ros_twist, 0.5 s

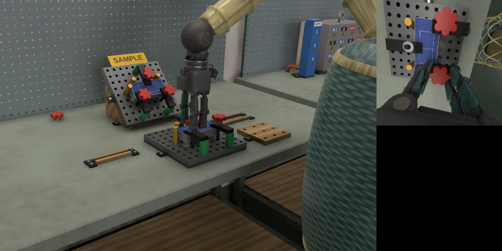R 522 131 110, 0 0 -100, -98 19 0, 40. Base. Camera -259 804 489, 71 -60 -36, -63 -77 3

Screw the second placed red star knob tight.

twist: {linear: {x: -0.002, y: -0.001, z: -0.001}, angular: {x: -0.01, y: 0.02, z: -2.03}}
gripper: {position: 0.030}
cmd_vel: {linear: {x: 0.000, y: 0.000}, angular: {z: 0.000}}
